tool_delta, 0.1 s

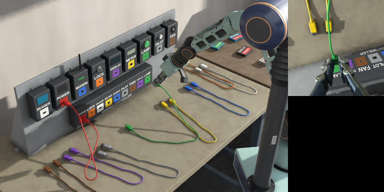R 57 1100 1648, -42 82 40, -68 0 -73, 15. Base. Camera 1209, 0 58 81, 100 0 0

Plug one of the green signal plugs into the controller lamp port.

R491477521499499500485
